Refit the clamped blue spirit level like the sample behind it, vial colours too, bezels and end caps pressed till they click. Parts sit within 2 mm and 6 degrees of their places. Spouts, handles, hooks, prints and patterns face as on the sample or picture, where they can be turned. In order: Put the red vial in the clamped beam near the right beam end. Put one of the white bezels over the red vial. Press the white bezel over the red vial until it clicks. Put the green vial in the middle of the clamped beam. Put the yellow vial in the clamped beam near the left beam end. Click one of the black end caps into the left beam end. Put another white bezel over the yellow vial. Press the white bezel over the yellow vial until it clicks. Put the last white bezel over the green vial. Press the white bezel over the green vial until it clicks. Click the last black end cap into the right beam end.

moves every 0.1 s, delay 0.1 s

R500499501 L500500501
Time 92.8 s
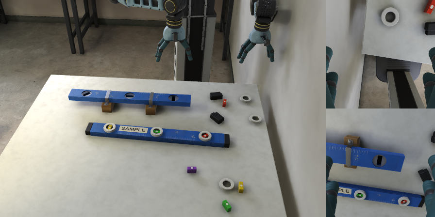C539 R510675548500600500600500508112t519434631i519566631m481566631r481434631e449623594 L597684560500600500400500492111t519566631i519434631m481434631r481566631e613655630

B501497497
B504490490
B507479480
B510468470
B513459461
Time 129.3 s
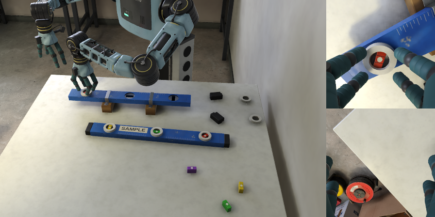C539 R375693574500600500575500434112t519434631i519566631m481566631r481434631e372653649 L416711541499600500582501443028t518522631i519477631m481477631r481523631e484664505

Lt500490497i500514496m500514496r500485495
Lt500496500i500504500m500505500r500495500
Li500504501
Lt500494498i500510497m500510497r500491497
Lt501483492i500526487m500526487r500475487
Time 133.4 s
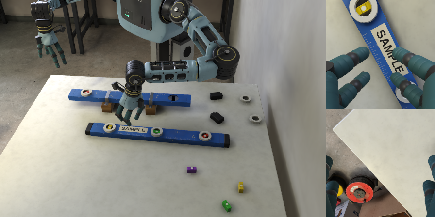C539 R376693574500600500575500434112t519434631i519566631m481566631r481434631e372653649 L469708488482598510552500585026t518522631i519479631m481479631r481521631e554649497

L545501458501454505500
L544501458500454505500
L545501458499454505500
L544501458498455506500
L545501458497455505500
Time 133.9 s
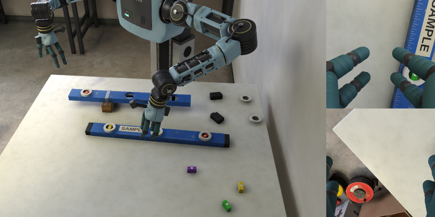C539 R376693574500600500575500434112t519434631i519566631m481566631r481434631e371653649 L487708470472596497488500599026t518522631i519479631m481479631r481521631e566629504

L545501458497455505500
L545501458496455505500
L545501457496455504500
L545501457495455503500
L545502456495455503500
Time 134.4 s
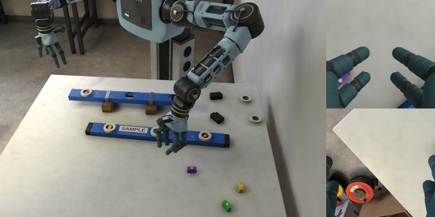C539 R376693574500600500575500434112t519434631i519566631m481566631r481434631e371653649 L505709451474593475430500572026t518522631i519479631m481479631r481521631e569618508

L546502455494456502500
L547502454494456502500
L548502454494457501500
L548502452494458500500
L549502450494459499500
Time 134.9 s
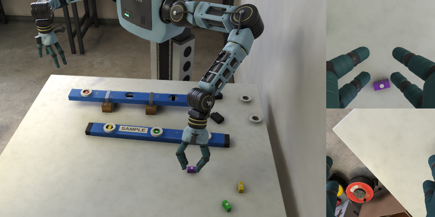C539 R376693574500600500575500434112t519434631i519566631m481566631r481434631e371653649 L525710431492590458401499517026t518522631i519479631m481479631r481521631e568621507

L549503449495461498500
L548504452495465498500
L544506457496471498500
L535509467497481499500
L525510478
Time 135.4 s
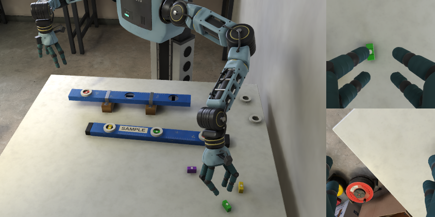C539 R376693574500600500575500434112t519434631i519566631m481566631r481434631e371653649 L545711410517587454406499465026t518522631i519479631m481479631r481521631e564636502

L514508489
L506504496
hold
hold
hold
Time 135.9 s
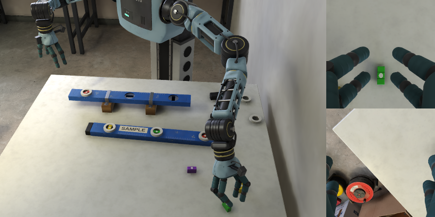C539 R376693574500600500575500434112t519434631i519566631m481566631r481434631e372653649 L552714404521587455410499457026t518522631i519479631m481479631r481521631e560643500

hold
hold
L499499502
L498498503
hold
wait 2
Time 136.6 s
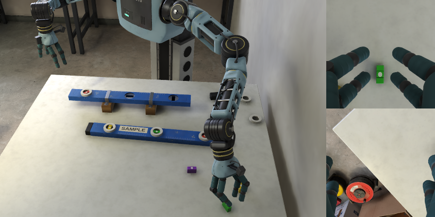C539 R376693574500600500575500434112t519434631i519566631m481566631r481434631e371653649 L552714404521587455410499457026t518522631i519479631m481479631r481521631e560643500

L500508501500501499500
L500517501
L500524502
L500524502
L500519502500500500500
L500514502
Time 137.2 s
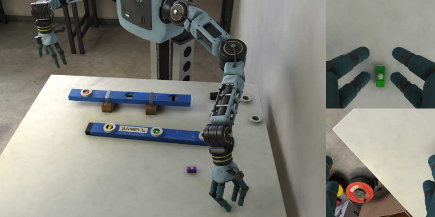C539 R376693574500600500575500434112t519434631i519566631m481566631r481434631e371653649 L552721404521587455409500458026t518522631i519479631m481479631r481521631e558647499

hold
L500503501
hold
hold
hold
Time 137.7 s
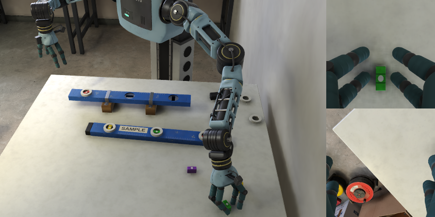C539 R376693574500600500575500434112t519434631i519566631m481566631r481434631e372653649 L552725404521587455409500458026t518522631i519479631m481479631r481521631e557649499

Lt500494500i500505500m500505500r500496500
hold
Lt500494500i500505500m500505500r500496500
Lt500494500i500505500m500505500r500496500
Lt500494500i500505500m500505500r500496500
Lt500494500i500505500m500505500r500496500
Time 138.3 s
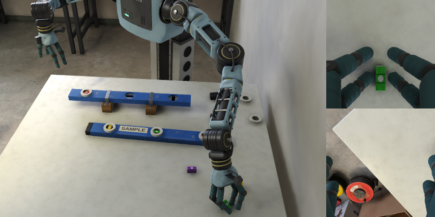C539 R376693574500600500575500434112t519434631i519566631m481566631r481434631e371653649 L552725404521587455409500458014t518515631i519484631m481484631r481517631e557650499

Lt500494500i500505500m500505500r500496500
Lt500494500i500505500m500506500r500496500
Lt500495500i500505500m500500499r500501500
Li500505500m500500499r500501500
L500493502t500498499i500501499m500504498r500498499
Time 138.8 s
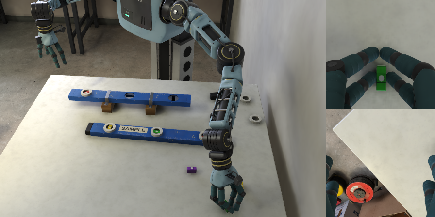C539 R376693574500600500575500434112t519434631i519566631m481566631r481434631e371653649 L552725404521587455409500458000t518506632i519491631m481488632r481515631e557649499

L500482502500502500500t500495497i500506497m500510497r500491497
L496474509499509500500t500496498i500505498m500508498r500493498
L487473523499521500500i500505498r500493498
L478478537499533500500
L473485547500541500500e522436518
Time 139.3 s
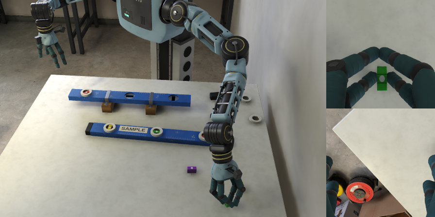C539 R376693574500600500575500434112t519434631i519566631m481566631r481434631e371653649 L550718406517586452406500466000t518504631i519492631m481489631r481515631e562642501

L472490551500545500500
L472493551501547501500
L474495549500548501500
L475495545499548501500i500504498
L476495543499549501500t500498499
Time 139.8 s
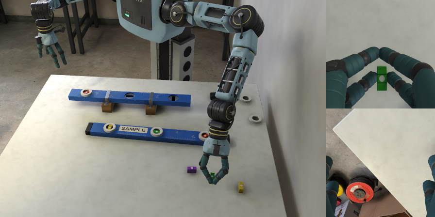C539 R376693574500600500575500434112t519434631i519566631m481566631r481434631e371653649 L538714425486586451404501528000t518504631i519492631m481489631r481515631e569619508

L475495541499549502500
L474495540499550502500
L472495539499551503500
L473495538500551503500
L473495537500551503500
